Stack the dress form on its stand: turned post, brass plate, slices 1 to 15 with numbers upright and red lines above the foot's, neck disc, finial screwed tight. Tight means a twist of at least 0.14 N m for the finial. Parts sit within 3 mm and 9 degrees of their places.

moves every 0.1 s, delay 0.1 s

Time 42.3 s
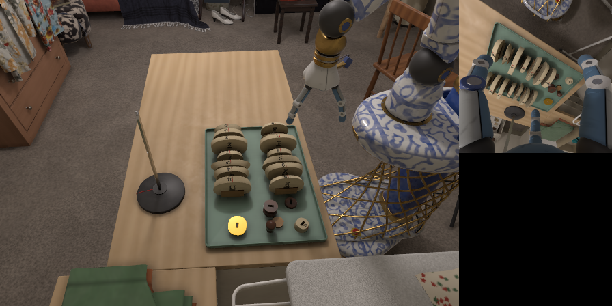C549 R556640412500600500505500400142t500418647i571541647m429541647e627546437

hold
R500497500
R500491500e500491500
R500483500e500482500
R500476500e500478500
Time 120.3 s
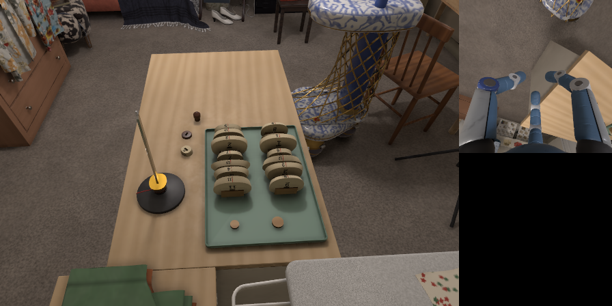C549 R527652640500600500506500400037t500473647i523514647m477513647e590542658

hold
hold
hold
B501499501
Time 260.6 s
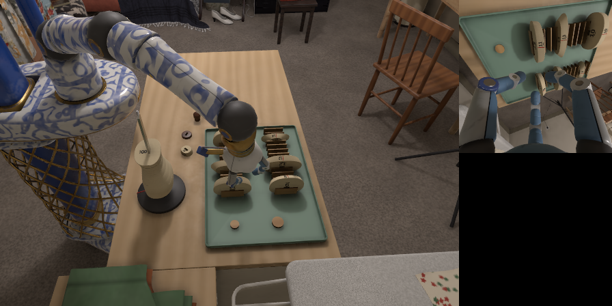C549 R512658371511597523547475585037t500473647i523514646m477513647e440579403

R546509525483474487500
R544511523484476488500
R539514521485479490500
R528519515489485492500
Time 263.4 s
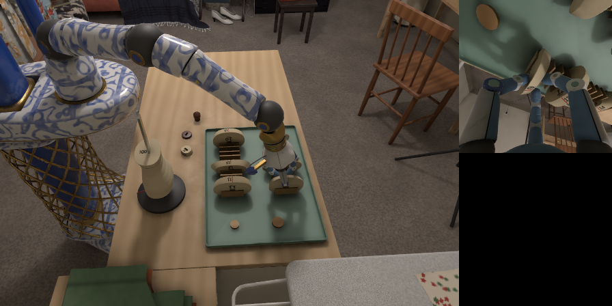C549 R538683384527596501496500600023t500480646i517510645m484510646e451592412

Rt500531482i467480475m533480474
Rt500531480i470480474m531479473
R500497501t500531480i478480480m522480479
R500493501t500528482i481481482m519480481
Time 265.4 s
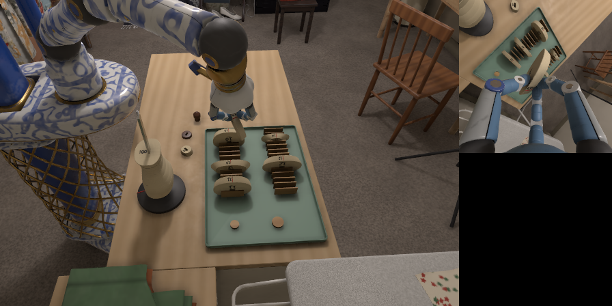C549 R496613380510588547597480517008t500482646i507507642m494507643e429562404

R468474496516528513500
R467478496517527514500
R467481495518527514500
R468484495518527513500
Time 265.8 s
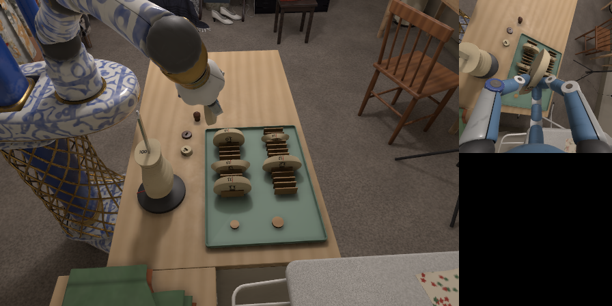C549 R484604379515578560598498478008t500482646i507506643m493506643e419555401

R468487496518526513500e479485500
R467489496518526513500i497482493m503482493
R468492496519525512500
R468495497519525512500
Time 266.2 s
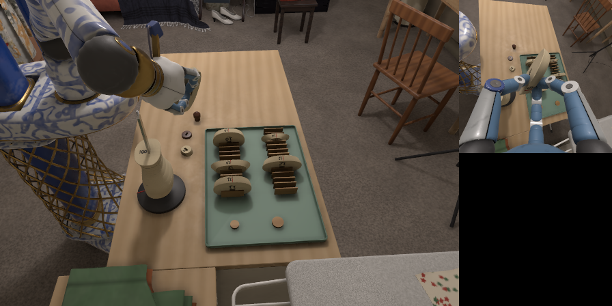C549 R470599378528564571580525445008t500482646i507506643m493506643e410548402

R468498497520525512500
R467500498521524511500
R467503497521524510500
R468505497522523510500i498483494
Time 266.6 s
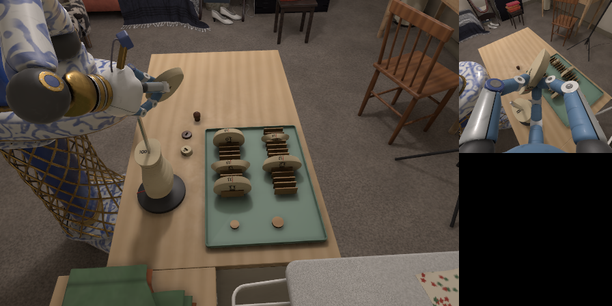C549 R457598377548548574549556433008t500482646i507506643m493506643e400543403

R468507498523522509500
R467509498523522508500
R466512499524522507500m502483494
R467513499524522506500
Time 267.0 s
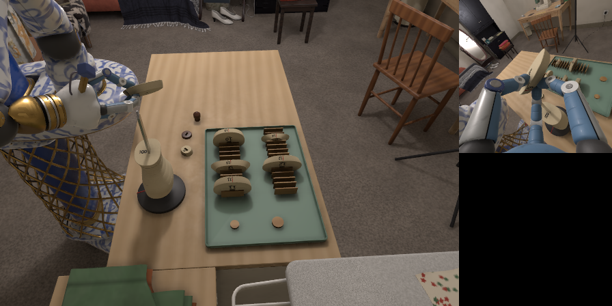C549 R441603376571526566516585449008t500482646i507506643m493507643e392541403

R467514499525521505500e477501494
R467515499526520504500e471503491
R468516500526519502500e471505490
R472517501524518501500e473506491
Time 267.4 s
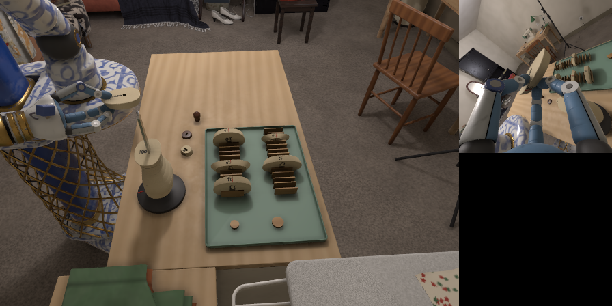C549 R428609375588507547501599483009t500482646i507506643m493507643e381542399

R484515503520515501500t500525485e478505494
R501511507513510500500
R516508510507505500500i499484494
R524504510
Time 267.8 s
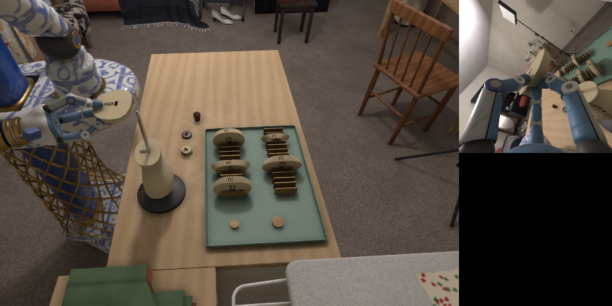C549 R430613378593500536500600501009t500482646i507507643m493507643e376544398

R521502508
R513501505
R506500503t500526484i498483494m503482493
R502500501
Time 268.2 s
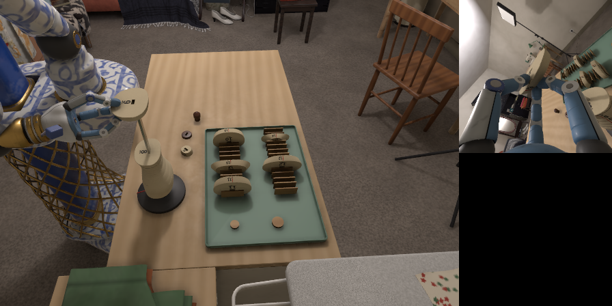C549 R435614380593500536500600501009t500482646i507507643m493507643e379543398

hold
hold
R500501500
R500502500500499500500
R500504500501498500500
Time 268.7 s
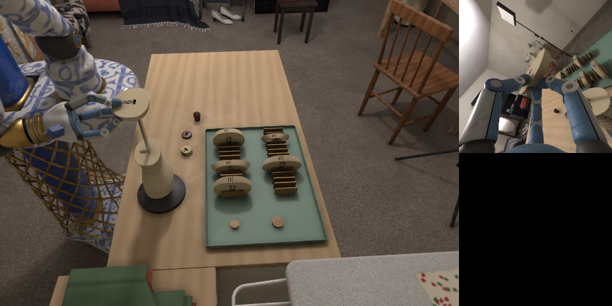C549 R435614380593500537500600501009t500482646i507507643m493507643e379544398

R499505500501498500500
R499507500
R499507500500499499500
R500507500
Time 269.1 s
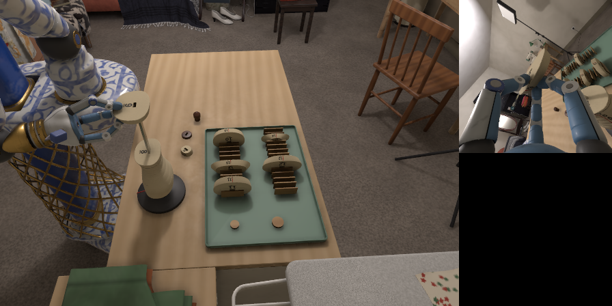C549 R435617380592499539500600502009t500482646i507507643m493507643e379546395

R500506500
R500504501
R500503500
hold
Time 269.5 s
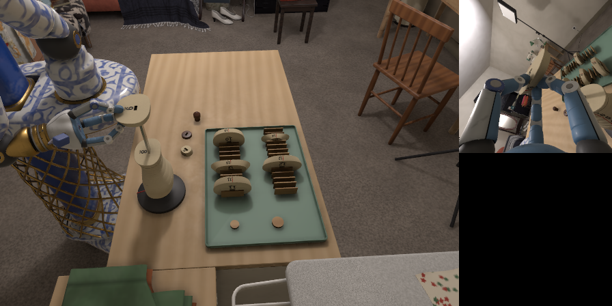C549 R435619380592499539500600502009t500482646i507507643m493507643e379547393

hold
hold
R500503501
R500507501500499500500
R500517500
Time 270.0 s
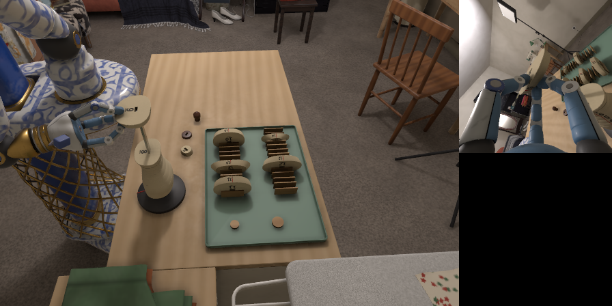C549 R435621380592499540500600502009t500482646i507507643m493507643e379549392

R500529500500499500500
R500540500
R500546500
R500542501500500501500
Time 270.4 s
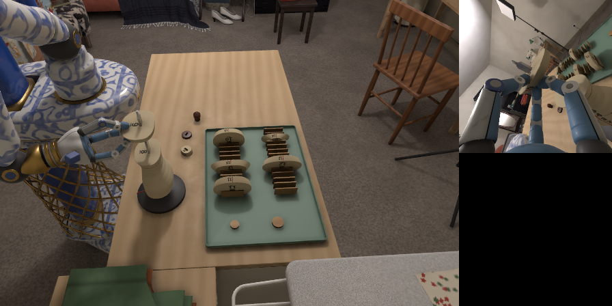C549 R435639380591498540501600502009t500482646i507507643m493507643e380561382

R500533501
R500520501
R500509500
hold
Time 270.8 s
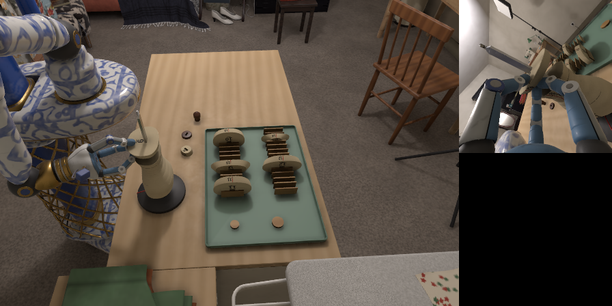C549 R435647380591499540500600502009t500482646i507507643m493507643e380569377

hold
hold
R500500500t500514493i497493497m503493497
Rt500499500i499500500m501500500
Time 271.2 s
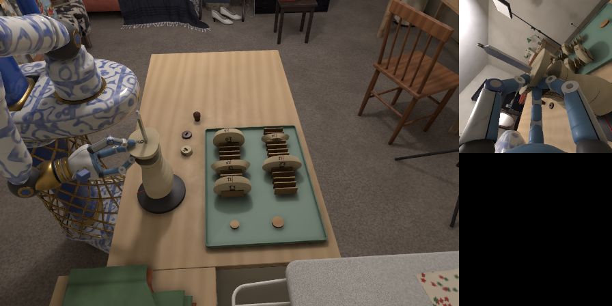C549 R435647380591499540500600502009t500482646i507507643m493507643e380569377

Ri501500500m499500500
Rt500499500i502500500m498500500
Rt500500499i503500500m497500500
Rt500499499i503501500m497501500
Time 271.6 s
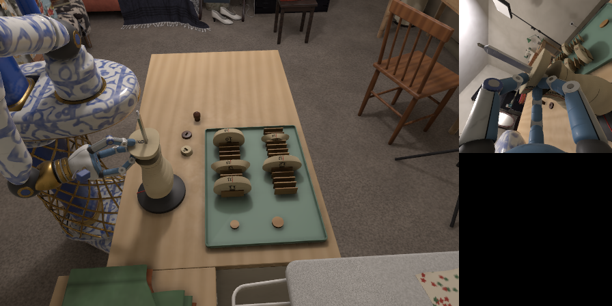C549 R435647380591499540500600502014t500478646i509508643m492508643e380569377

Rt500494499i512505502m487505502
Rt500492500i516506503m483506503
Rt500494501i513505503m487505503
Rt500500501i506502502m494502502
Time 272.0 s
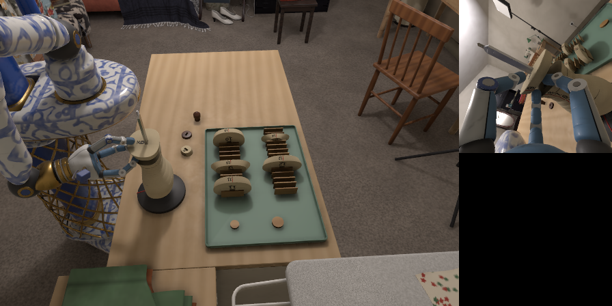C549 R435647380591499540500600502038t500471646i522513645m477514646e380569377

R499500500i503501502
R497500499
R493500497i501501501
R488500495
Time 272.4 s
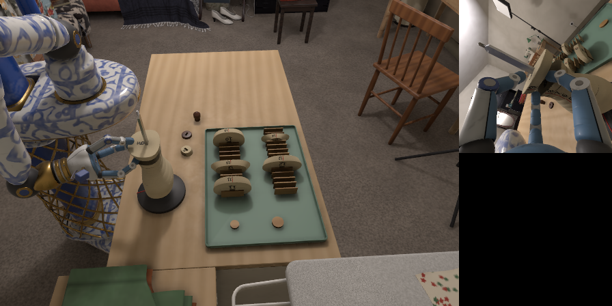C549 R432647380591500540500600502038t500473647i524514647m477514647e380569377

R484498494499499500500i499500500
R481495495497497500500
R484487503493493500500
R490475515486487499500
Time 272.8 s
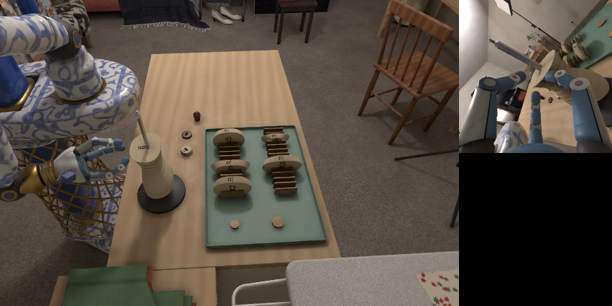C549 R426644379589502545500600496038t500473647i524514647m477514647e377567378

R498465527480481499500
R505460535476477498500
R509459537475474496500
R511462537475473495500
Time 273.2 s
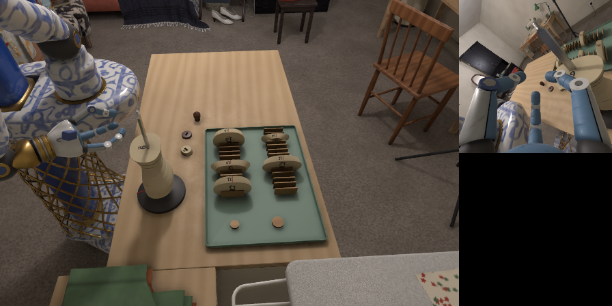C549 R426629393572519567509593464037t500473647i523514647m477514647e382547394

R512465536476472494500
R514468534477471492500
R516474532478471491500
R517479530479471490500
